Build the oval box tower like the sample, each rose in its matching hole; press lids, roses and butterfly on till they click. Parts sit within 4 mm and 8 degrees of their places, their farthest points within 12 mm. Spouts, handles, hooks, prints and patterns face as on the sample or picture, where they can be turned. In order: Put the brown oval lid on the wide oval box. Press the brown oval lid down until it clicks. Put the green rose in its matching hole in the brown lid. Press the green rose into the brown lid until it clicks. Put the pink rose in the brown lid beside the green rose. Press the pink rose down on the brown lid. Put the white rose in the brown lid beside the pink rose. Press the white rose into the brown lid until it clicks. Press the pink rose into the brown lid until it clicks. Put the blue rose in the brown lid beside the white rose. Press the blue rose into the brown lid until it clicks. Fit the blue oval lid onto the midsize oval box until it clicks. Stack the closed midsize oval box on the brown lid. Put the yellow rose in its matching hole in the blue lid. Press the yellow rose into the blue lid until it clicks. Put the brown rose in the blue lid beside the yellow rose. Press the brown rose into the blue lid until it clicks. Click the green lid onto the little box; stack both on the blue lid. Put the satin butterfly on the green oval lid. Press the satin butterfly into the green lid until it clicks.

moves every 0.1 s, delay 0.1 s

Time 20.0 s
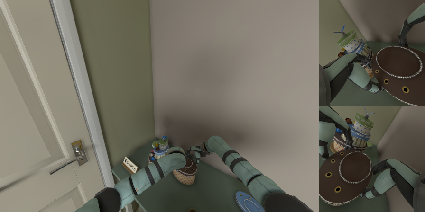C520 R549639375476596489460501591059t510503604i516574605m503575605e578590287 L521639367522597509541499409057t510496604i519425605m505428605e457606303 E511514

R497500497 L501500499
R497498498500499501500
hold
hold
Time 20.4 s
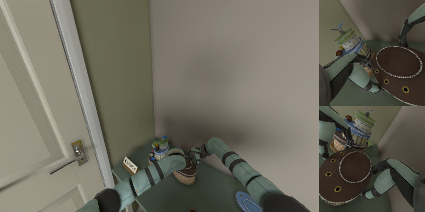C520 R549640375476596488459501591059t510503604i516575605m503575605e577590287 L521640367522597509541500409057t510496604i519424605m505428605e456607303 E511514

R498503497500500500500t502501500 L502504499
R498508497 L501508498
R500506498t502501501 L499505497
R502500500 L496500497
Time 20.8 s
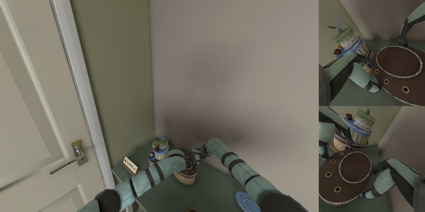C520 R549643375475596488459501591059t510503604i516574605m503575605e575590288 L521643367522597509541499409057t510496604i519425605m505428605e456607302 E511514

R503495500 L495495496i501502500
R504489499i500501500 L495490497
R503479497t501500500m500501500 L497480498t501501500i500498500m500496500e498493505
R501472496 L499473498
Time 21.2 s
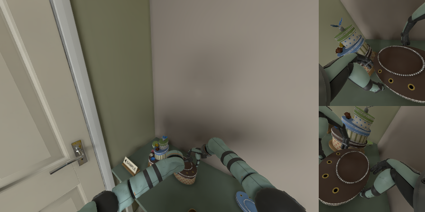C520 R551642376475596488459501591058t512503605i518574605m503575605e574587289 L519642366523597509541499409056t512496604i520427606m505428605e455608302 E511514

R500480496 L500480498m500497500
R499491497 L500492499t500501500
R499497498
hold
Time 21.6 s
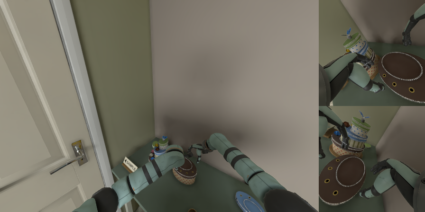C520 R551634376476596488459501591060t512503605i518575605m503576605e578587288 L519634367523597509541499409059t513496604i520425606m505424605e454606304 E511514

hold
L499498498
hold
R499497496
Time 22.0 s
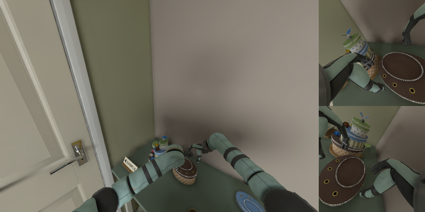C520 R551634376475596488459501591060t512503605i518575605m503576605e578587288 L519634366523597509541499409060t513497604i520425606m505424605e454606303 E511514

hold
hold
hold
R494495498 L496490495
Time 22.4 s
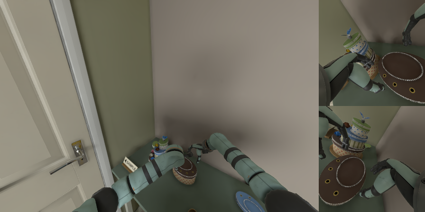C520 R551634376475596488459501591060t512503605i518575605m503576605e579588288 L519634366523597509541499409060t513497604i520425606m505424605e454606304 E511514

R488492499501501499500 L493482490
R483491499506503495500 L493481489500504501500
R480493498510504491500 L493483490500508502500
R474494498512505490500 L493484490500512503500
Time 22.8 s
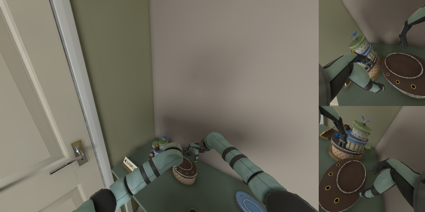C520 R547632376479597492461499592060t512503605i518575605m503576605e580589287 L517629363523597509538499408060t513497604i520425606m505424605e452607303 E511514

R471494499512505491500 L493483490501515504500
R474495499510504492500 L491479487501517505500e481493505
R480496499508503494500 L488475484500517505500
R488501499 L487473483500517504500
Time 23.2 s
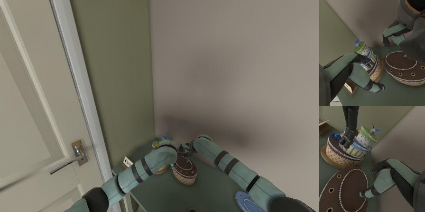C520 R536631377493599510467488594060t512503605i518575605m503576605e581592286 L514622359518598506517502402060t513497604i520425606m505424605e445606305 E511514

R494506498501501499500 L487472482500517504500
R498510498 L488471481500517504500
R500513499 L488471481500518504500
R500513499 L487471481500518505500
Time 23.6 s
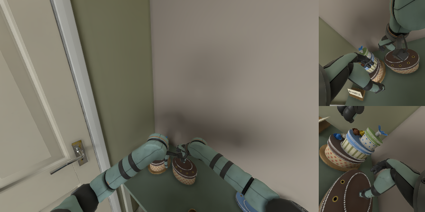C520 R533633378496599513468486594060t512503605i518575605m503576605e579593286 L508610351513599502491503400060t513497604i520425606m505424605e438603306 E511514

R500512499 L487471482500517505500
R500511498 L488472482500517504500
R500510498 L489473483500517504500
R501511498 L491478486500517504500
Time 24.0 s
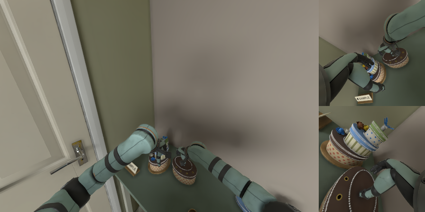C520 R533638378496599513468486594060t512503604i518575605m503576605e577595285 L502599344507600501465503406060t513497604i520425606m505424605e431598309 E511514

L494483491500516504500
Rt503498500 L495486493500513504500
Rt504498500 L495487493499509503500
L494488492499505501500
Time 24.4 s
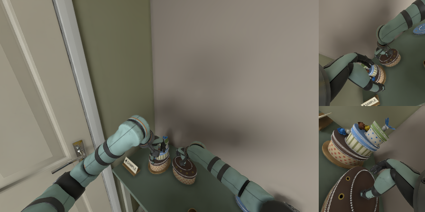C520 R533639379496599512468487594058t510504604i518575605m503576605e576595287 L499591340501600501444501417060t513497604i520425606m505424605e427592311 E511514

Rt505498501 L495490492
L497494495
Le501500501
Rt505497501
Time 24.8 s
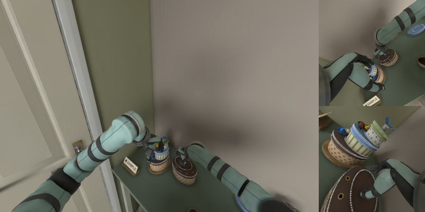C520 R533639379497599512468488594058t511504604i518575605m503576605e576595287 L496587336500600500440500420060t513497604i520425606m505424605e424588312 E511514

Rt506497501 L501499501
hold
Rt506497501
Rt506496500 L500499501
L501499502
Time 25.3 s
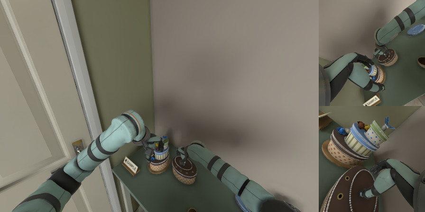C520 R533638378497599512468488594058t511504605i518575605m503576605e576595287 L496587336500600500440500420060t513497604i520425606m505424605e424588312 E511514

Rt507496500 L501499502
Rt507496500
Rt507496500
R501510499t507495500
R501505499e504502498
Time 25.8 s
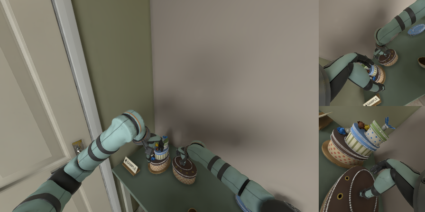C520 R533638378497599512468488594059t512504605i518575605m503576605e576595287 L496587336500600500440500420060t513497604i520425606m505424605e424588312 E511514

R501496499t507495500e506499499
R502488498e508498498
R504483494t500499500
R510480485500501500500t496503500
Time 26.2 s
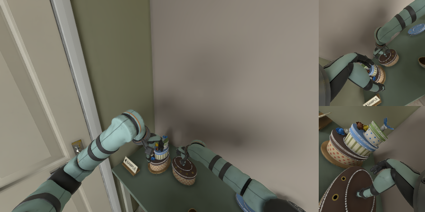C520 R533636377496599512468487594063t518500605i518575605m503576605e578593285 L496587336500600500440500420060t513497604i520425606m505424605e424588310 E511514

R518477476498502500500t495503500
R526474469496503499500t496503500
R531473465494503499500
R531474465493504498500
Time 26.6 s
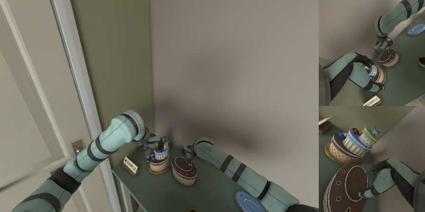C520 R540627369497599510471489595061t514502605i518575605m503576605e591593281 L496587336500600500440500420060t513497604i520425606m505424605e424588311 E511514

R529475466493504498500
R523480471494503498500
R517487479
R510493488
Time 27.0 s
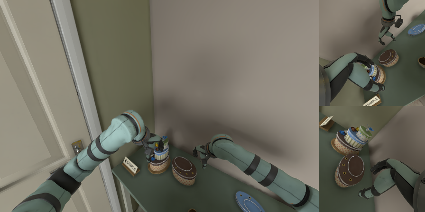C520 R552618354500600502476498597060t513503605i518575605m503576605e604588274 L496587336500600500440500420060t513497604i520425606m505424605e424588311 E511514

R504497495
hold
hold
hold
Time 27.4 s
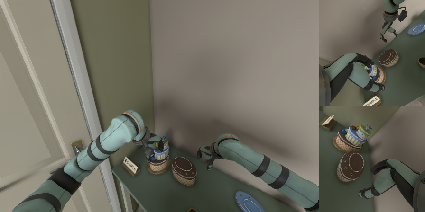C520 R555616351501600501476499597060t513503605i518575605m503576605e607587272 L496587336500600500440500420060t513497604i520425606m505424605e424588311 E511514

hold
R500499499
R500499500
hold
R499499499
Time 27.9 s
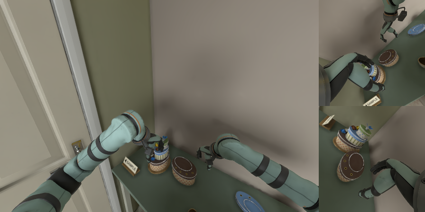C520 R555616352501600501476500597060t513503605i518575605m503576605e607587273 L496587336500600500440500420060t513497604i520425606m505424605e424588311 E511514

hold
B500500499
B500500492
B500500479
B500500465
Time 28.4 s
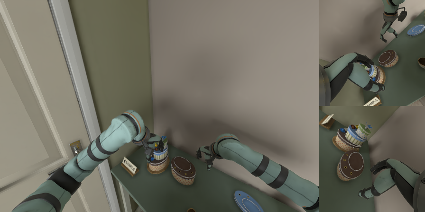C520 R555616351501600501476500597060t513503605i518575605m503576605e607587273 L496587336500600500440500420060t513497604i520425606m505424605e423588310 E511514

B500499452
B501499442
B501499434
B500499429
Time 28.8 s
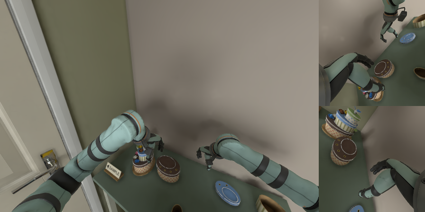C520 R555616351501600501476500597060t513503605i518575605m503576605e606587275 L496587336500600500440500420060t513497604i520425606m505424605e422588309 E511514

B500499428
B500500431
B500500437
B500499445
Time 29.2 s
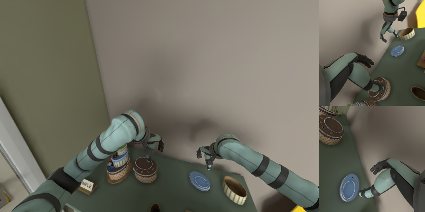C520 R555616351500600501476499597060t513503605i518575605m503576605e605587275 L496587336500600500440500420060t513497604i520425606m505424605e421588309 E511514

B501499456
B501500470
B500500485
hold
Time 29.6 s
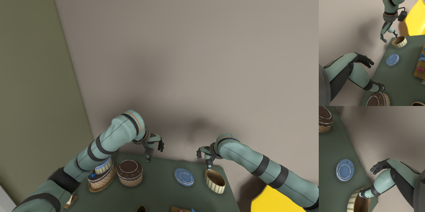C520 R555617351500600501476499597060t513503605i518575605m503576605e606587273 L496587336500600500440500420060t513497604i520425606m505424605e423588310 E511514

R498498498500500500500
R499498499
hold
hold
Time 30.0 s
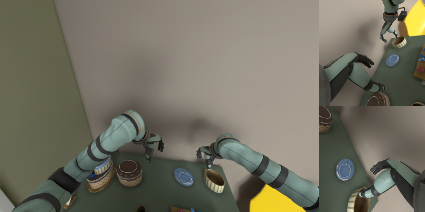C520 R555616352500600501476500597060t513503605i518575605m503576605e607587273 L496587336500600500440500420060t513497604i520425606m505424605e424588311 E511514

hold
hold
hold
E498510
E494535
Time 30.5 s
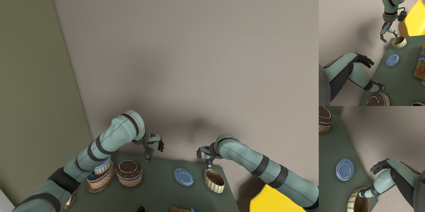C520 R555616352500600501476500597060t513503605i518575605m503576605e607587273 L496587336500600500440500420060t513497604i520425606m505424605e424588311 E511514

E487568
E482597
E480610
E481604
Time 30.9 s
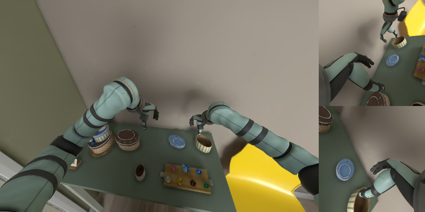C538 R548610355500600501471500596060t513503605i518575605m503576605e604580279 L490580336500600500445500417060t513497604i520425606m505424605e420582307 E508531

E485580
hold
hold
hold
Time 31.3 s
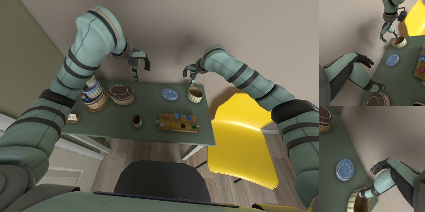C556 R540603360500600501465500594060t513503605i518575605m503576605e601574287 L484574338500600500450500413060t513497604i520425606m505424605e415575304 E504550

hold
hold
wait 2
L506502496t500495500i500503500m500504500
L512506493500501500500t500489500i500508500m500510500
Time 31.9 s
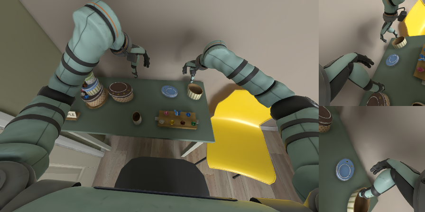C557 R540603360500600501465500594060t513503605i518575605m503576605e601574288 L484574338500600500450500413060t513497604i520425606m505424605e415575304 E504551

L517511490500504500500t500487500i500510500m500512500
L522517489500507500500i500510500m500510500
L528524486500510500500t500497500i500504500m500505500e524529495
L533529483500511500500t500501500m500501500e529534492
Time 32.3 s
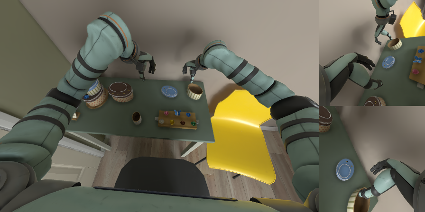C557 R540603360500600501465500594060t513503605i518575605m503576605e601574288 L491579334500600500445500416038t513485604i520434606m505436605e420579305 E504551

L536531482500511500500t500492499i500505499m500504499e529533489
L537532481500511500500t500499500i500503500m500501500e528531487
L536532481500510499500t500494499i500505499m500504499
L536533482500510499500t500502500i500499500m500499500
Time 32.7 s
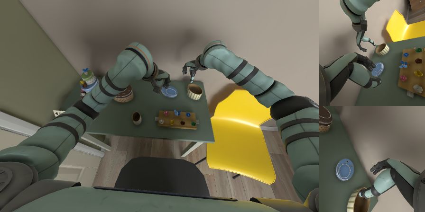C557 R540603360500600501465500594060t513503605i518575605m503576605e601574288 L506593327499600500432499427030t513481604i520439605m505439605e432593300 E504551

L536532482500510500500i500499500
L536532482500510500500m500498501
L536532482500511499500e517512491
L536531482501511499500e512503498
